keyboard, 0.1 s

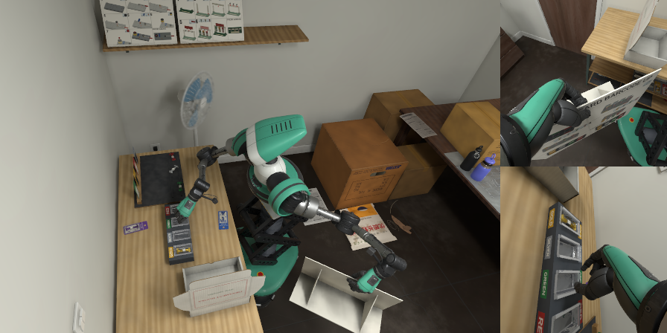R -255 1453 1022, -43 90 11, -32 -4 -95, 16, tips 15 25 124, 15 68 126, 6 44 74, -10 40 66, -21 39 60. L 526 1325 652, -29 83 48, 52 -28 81, 0, tips 15 -39 124, 20 -52 126, 5 -52 125, -12 -49 121, -27 -48 109. Base. Camera 1553, 5 71 70, 100 -7 0

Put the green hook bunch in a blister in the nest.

R> a6 w28 e6 l1
